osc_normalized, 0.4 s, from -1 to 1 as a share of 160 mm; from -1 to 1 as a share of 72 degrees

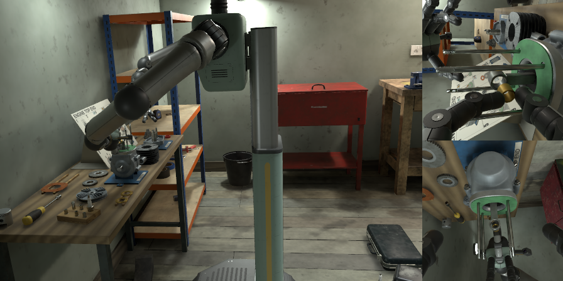R 488 -129 228, 0 71 -70, -100 0 0, 100, tips 0 -60 145, 23 102 129, 0 58 147, -23 103 129. L 486 47 192, 2 -97 -24, 1 24 -97, 10, tips 0 32 148, 23 -105 127, 0 4 137, -23 -104 128. Base. Camera -113 1534 596, 14 -95 -27, -99 -13 -5

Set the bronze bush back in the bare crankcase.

[0.001, -0.002, -0.001, 0.000, 0.000, 0.000, -0.59, 0.000, 0.000, 0.000, 0.000, 0.000, 0.000, 0.000, 0.000, 0.000, 0.000, 0.000, 0.000, -0.001, -0.050, 0.000, 0.000, 0.000, 0.000, 1.00, 0.000, 0.000, 0.000, 0.000, 0.000, 0.000, 0.000, 0.000, 0.000, 0.000, 0.000, 0.000, 0.000, 0.000, 0.000]
